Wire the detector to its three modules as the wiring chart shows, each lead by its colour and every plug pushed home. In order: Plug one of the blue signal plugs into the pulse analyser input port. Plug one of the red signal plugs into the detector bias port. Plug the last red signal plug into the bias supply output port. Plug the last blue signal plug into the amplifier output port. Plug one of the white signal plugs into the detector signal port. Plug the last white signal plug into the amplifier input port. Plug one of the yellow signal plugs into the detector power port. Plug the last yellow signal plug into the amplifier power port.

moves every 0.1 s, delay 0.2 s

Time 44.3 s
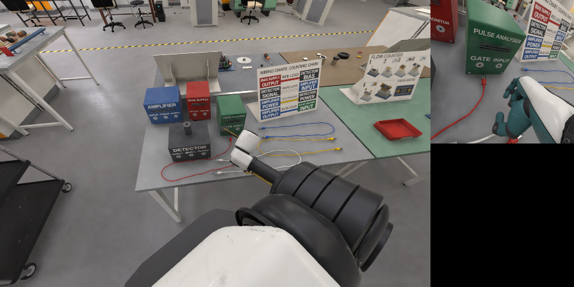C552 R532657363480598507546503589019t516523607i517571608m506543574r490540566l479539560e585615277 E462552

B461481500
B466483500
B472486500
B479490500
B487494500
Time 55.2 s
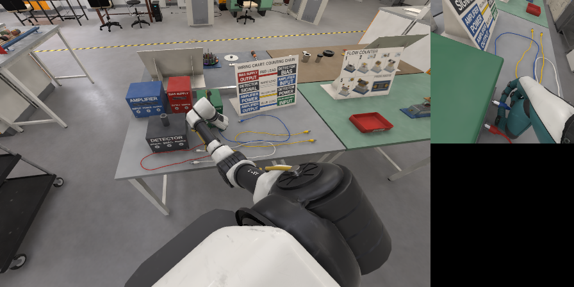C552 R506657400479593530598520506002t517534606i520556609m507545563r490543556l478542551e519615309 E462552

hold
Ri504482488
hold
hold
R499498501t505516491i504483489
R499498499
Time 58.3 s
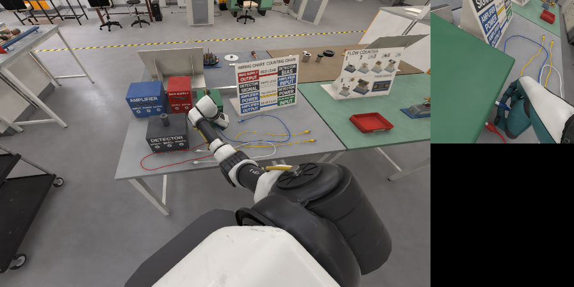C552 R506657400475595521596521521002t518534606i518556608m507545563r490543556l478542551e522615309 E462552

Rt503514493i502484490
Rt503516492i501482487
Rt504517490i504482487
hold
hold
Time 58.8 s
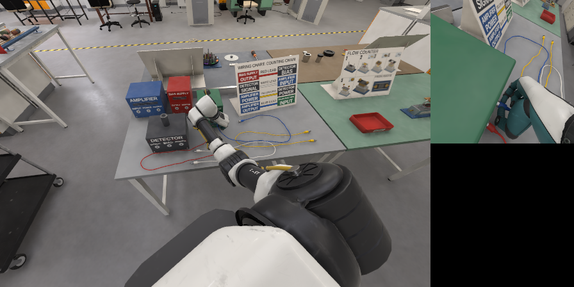C552 R506657400475595521596521521002t518534607i518556609m507545563r490543556l478542551e521614309 E462552

R500498499t504516491i504484489
R500498497t502508497i502492496
Rt500499500i500501500
R500499497501500500500t500497500i500503500
R499500497505502501500t500495500i499505500
R499501496509505502500t499492500i498510499m500499504r500499502l500499501
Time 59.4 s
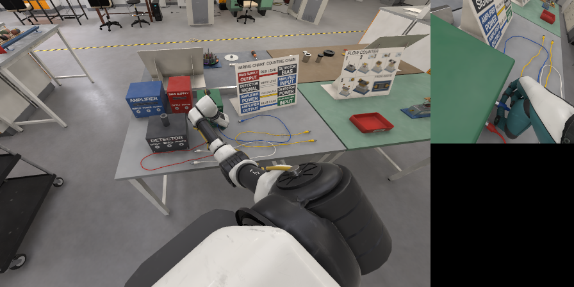C552 R506657400475595521596521521003t518533607i519556609m507545563r490543556l478542551e522615309 E462552

R498502496511507502500t499495500m500499506r500498506l501498505
R498502497511506502500t499500499i499504499m500500506r500499504l500499504
R498501497508504501500m500500506r500498504l501498504
Rt500502500m500499505r500499505l501498503
R500498499m500499504l501499503
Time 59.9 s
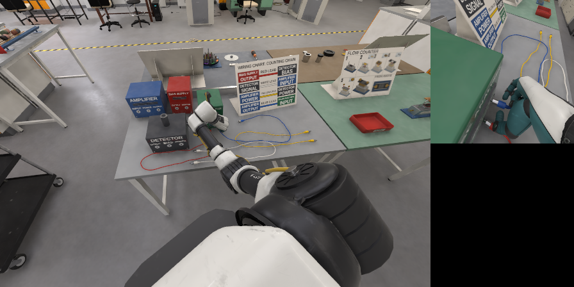C552 R505658400474590535596521517015t517526607i517567608m507544568r490541560l478540555e523618304 E462552

Rr500501503
Rr500500502l500500501
Rr500500501l500500501
hold
Rt500505500i500495500
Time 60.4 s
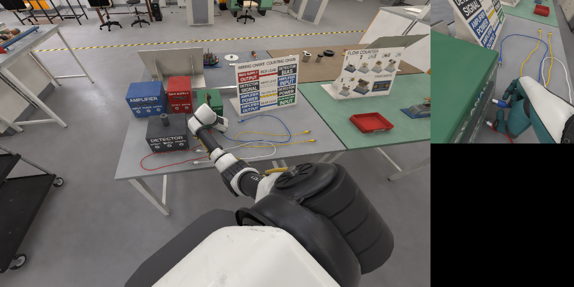C552 R505658399475589538597521516012t517528607i517566608m507543574r490540566l479538559e523619303 E462552

hold
Ri500495500
Ri501495500
Ri501495500
Rt500502500i500499500
Rt500500498i500498498
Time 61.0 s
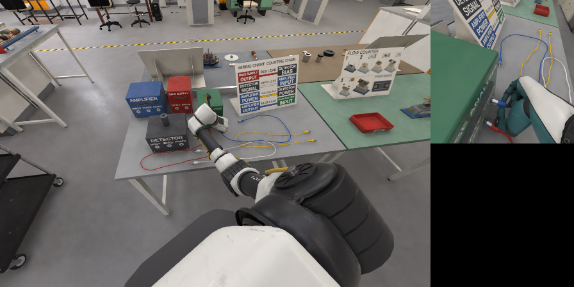C552 R505658399475589538597521516004t517533607i518560608m507543574r490540566l479539559e523619303 E462552

Rt501505496i501493496m500500498r500501498l500501498
Rt501510494i502489493m500500497r500500497l501500497
Rt501511495i502489494m500500497r500500497l501501497
Rt501511495i502489494m500500497r500500497l501501497
Rm500500497r500500497
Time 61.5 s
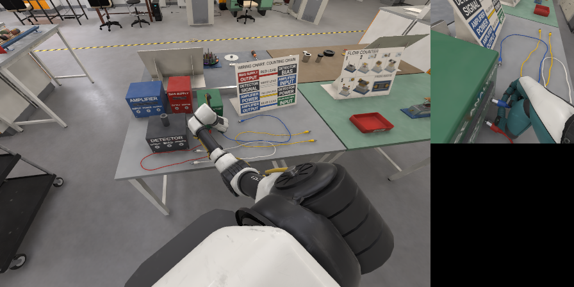C552 R505658399475589538597521516001t517534605i519557607m507544571r490540564l479539557e523619302 E462552

Rt501509496i502490495m500500497r500500497l500500498
Rt501505498i501493497m500500497r500500497l500500498
Rt501504499i501494498m500500497l500500498
Rt500505498i501493497m500500497r500501497l500501498
R500498499498501500500t501507497i502492496m500500497
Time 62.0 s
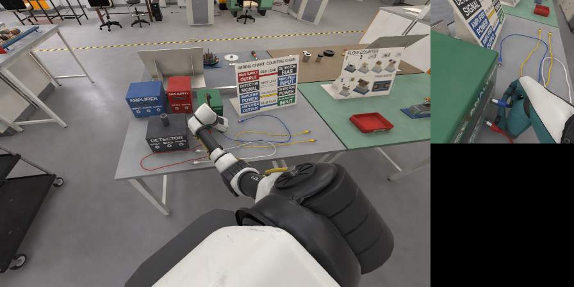C552 R505658399475589538597521516001t518535605i518558608m507544566r490540559l479540553e523619303 E462552

R500498500497502500500i502491496m500501498
R500497501r499501499l500501499
R500498502t501508496i501490495
R499498502t501510496i501489494r500501499
R499498502t502511495i502488493r500501499
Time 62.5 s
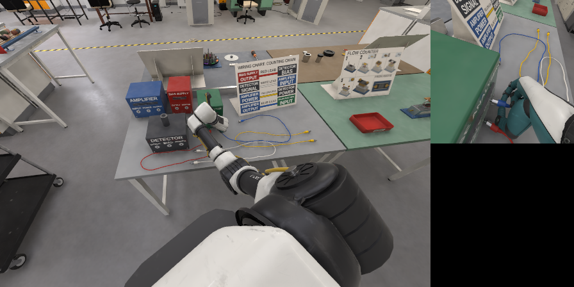C552 R505658400475590536597521514002t517534605i519557608m507545563r490542557l478541551e523618304 E462552

Rt503513494i503486492
Rt503515493i503485491
Rt504516492i504483490
R498497502
R496497503
R495497504
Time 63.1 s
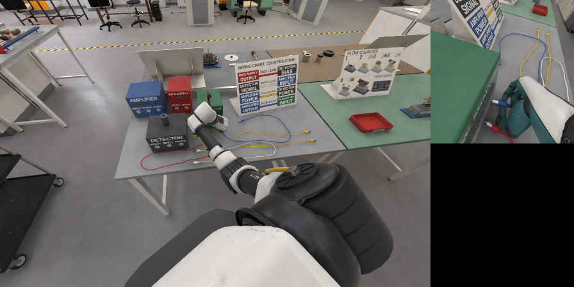C552 R505658400475590536597521514001t516535605i519557608m507545563r490543556l478542551e522618305 E462552

R496497505
R497497507
R497497508
hold
hold
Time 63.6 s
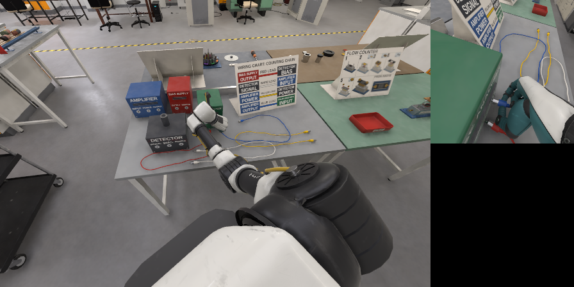C552 R504658401476590536597521513000t517536605i518557608m507545563r490543556l478542551e521617306 E462552

R497497504
hold
hold
R498497500
R498497496
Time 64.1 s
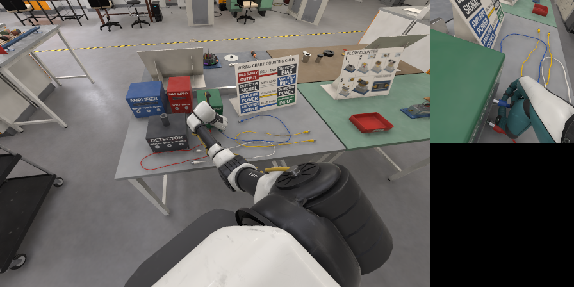C552 R504658402476590536597521513000t517536605i518557608m507545563r490543556l478542551e521617306 E462552

R498497496
R499498496
hold
hold
hold
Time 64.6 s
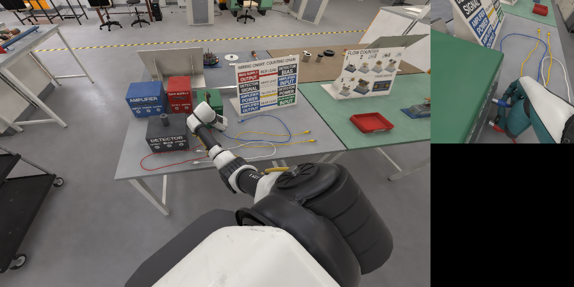C552 R504658400475590537597521514000t518535605i518557608m507545563r490543556l478542551e522618304 E462552

Rt501508496i502491495
R499497498t499500500i500499500
Rt500498500i500502500
R500497498t500496500i499503499
R500497498t499494499i499509499m500499503r500499502l500499501
R501495497t499493500i499509498m500500506r500497503l500498505
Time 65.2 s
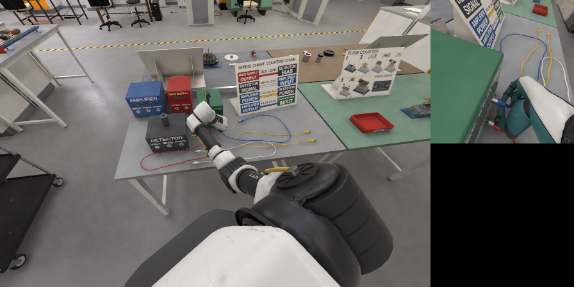C552 R504658400475590536597521514003t518534606i518559609m507545563r490543556l478542551e522618304 E462552

R503487492499497498500t499496501i499506500m500500506r500498506l500499504
R505480487498494497500i500501500m499500506r500499504l501498504
R503479486497489495500i500499500m499499505l501499504
R501485488497485493500r500500502l501499504
R498490491497483492500i500499500m500500502r500500502
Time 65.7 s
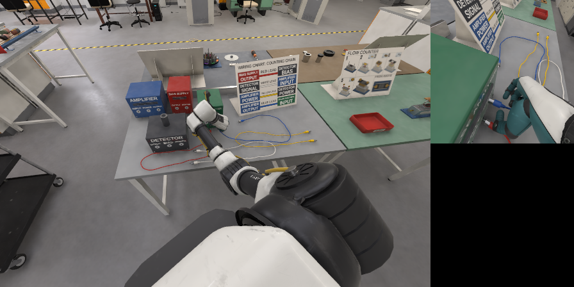C552 R505654398476591534597519517015t517526606i517568608m507544570r490540561l478540555e523619303 E462552

R497494492497482492500r500500502
R496495493497482492500r500500502
R497496494498481491500m500500501r500500502
R497497494499481491500
R498498494499481491500
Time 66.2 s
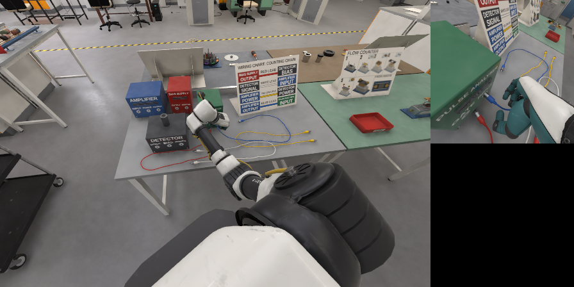C552 R505650393480595523590509543014t517527606i517567608m506543574r490540564l479539559e526621300 E462552

R497498494499482492500
R498498494500482492500
R498498494500481491500
R498499494501482491500
R498499495501482492500
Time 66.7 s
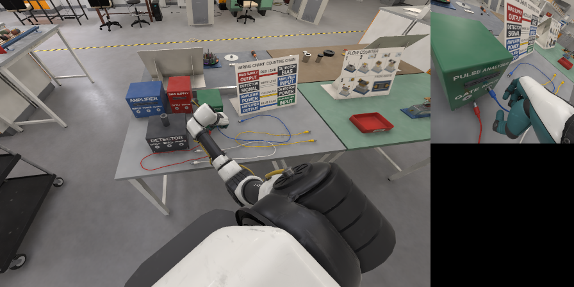C552 R504649391488598516572498569014t517527606i517567608m506543574r490540565l479539559e528624296 E462552

R499499495501482492500
R499499495501481492500
R499499495501481492500
R499499496502481493500
R500499497502481493500
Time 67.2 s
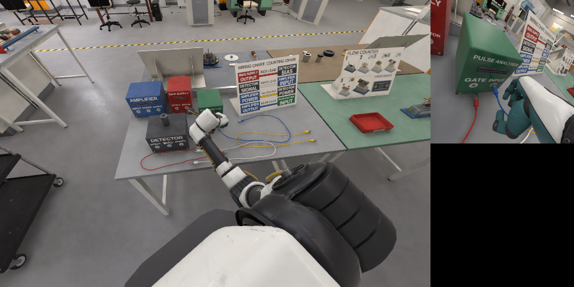C552 R504650389498599515545488588014t517527606i517567608m506543574r490540565l479539559e532626291 E462552

R500500497502481493500
R500500497501481492500
R499500497502482492500
R498500498502482492500
R498500499502481493500
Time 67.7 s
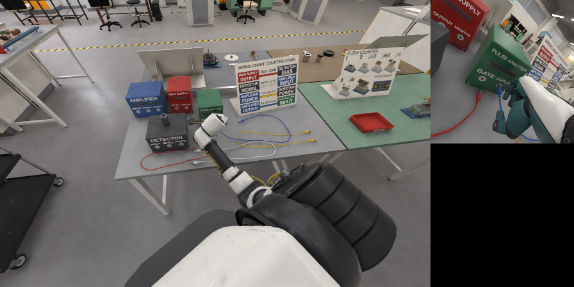C552 R504650388505598518513481597014t517527606i517567608m506543574r490540565l479539559e538628287 E462552

R497500500501481493500
R497500500502481492500
R496500500502481492500
R496501501502481492500
R495500501502482492500
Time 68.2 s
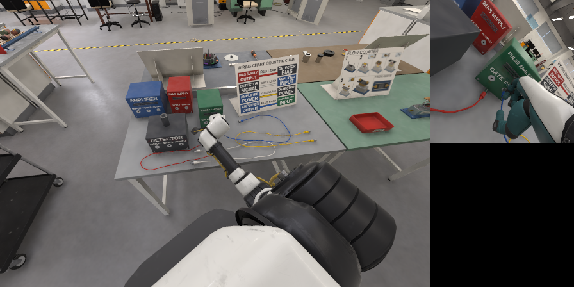C552 R503651388511597523482479596014t517527606i517567608m506543574r490540565l479539559e543628286 E462552

R495501502503482492500
R494501502503482492500
R494502502503482492500
R493502502503482492500
R493503502504481492500
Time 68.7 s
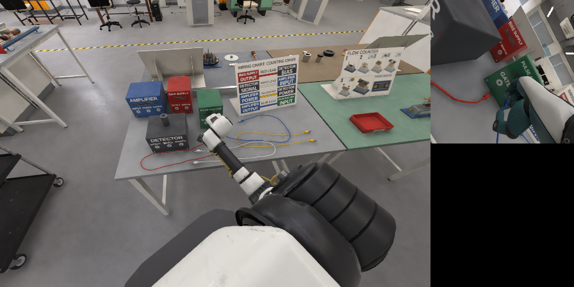C552 R502652389516593533447480582014t517527606i517567608m506543574r490540565l479539559e547628287 E462552

R493503502504482492500
R493504501505482491500
R492504502506482491500
R492505502506482491500
R492506502506483492500
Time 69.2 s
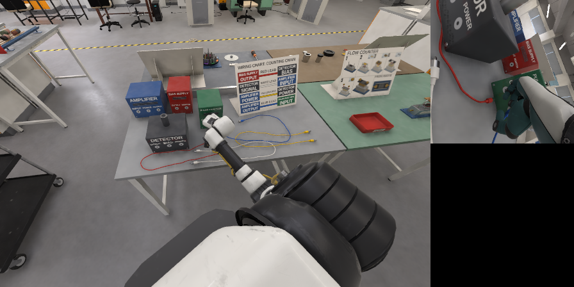C552 R498654391517588544422485561014t517527606i517567608m506543574r490540565l479539559e548627288 E462552

R493506502507483492500
R493507502507483492500
R494507503508482493500
R494508504508482493500
R497508505509483494500
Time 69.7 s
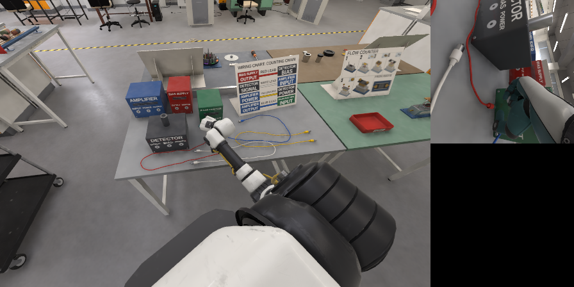C552 R495657393514580559406493533014t517527606i517567608m506543574r490540565l479539559e548627289 E462552

R499509507509483495500
R504509510508485496500
R507507512506488497500
R506503509504493499500
hold
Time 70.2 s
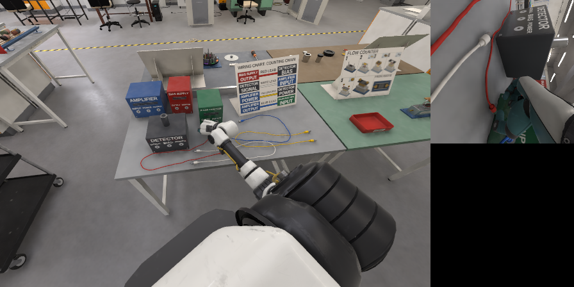C552 R493662396504570571400499507014t517527606i517567608m506543574r490540565l479539559e551625292 E462552

Rt500501500
hold
hold
R499500499
R500503499t499500500
R500507498
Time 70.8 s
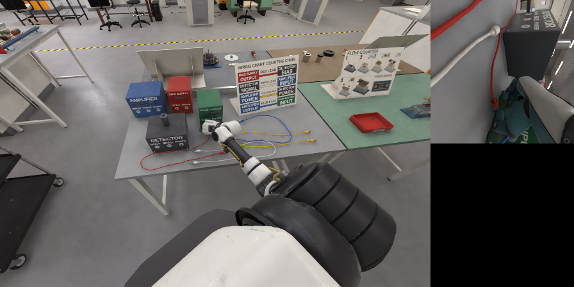C552 R495663399499567575400500498013t518527607i517567608m506543574r490540565l479539559e553623294 E462552

R500510498
R500511498
R499506499
R499501499
Rt501500500
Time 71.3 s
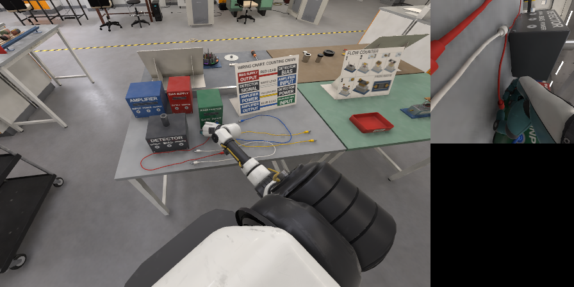C552 R495667399499567574400500498013t517527606i517567608m506543574r490540565l479539559e552624294 E462552

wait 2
Rt501505500i501495500
hold
Ri501495500
Ri500495500
Ri500495500
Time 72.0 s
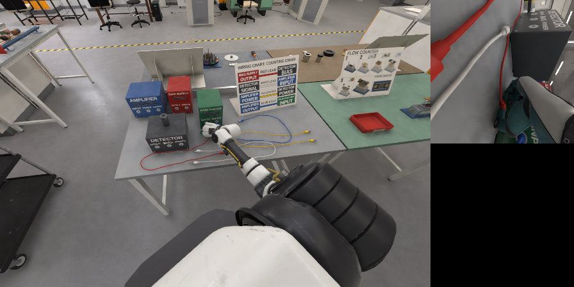C552 R494668399499567575400500498007t517531606i518563608m506543574r490540565l479539559e552624294 E462552

Rt500501500i500495500
Rt500503500i500495500
Rt500499500i500499500
Rt501503498i501497498m500500499r500500499
Rt501506496i501493496m500500497r500500497l500500498
Rt501509496i502491495l501500497
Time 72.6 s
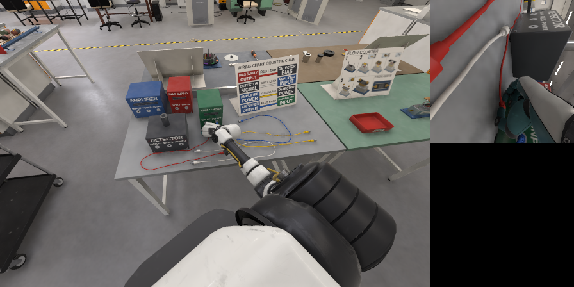C552 R494668399498567575400500498003t517533607i518559609m506543574r490540565l479539559e552624294 E462552

Rm500500497r500500497
Rt501509496i502491495m500500497r500500497l501501497
Rm500500497r500500497
Rm500500497r500500497l500500498
Ri501490495m500500497r500501497l500500498
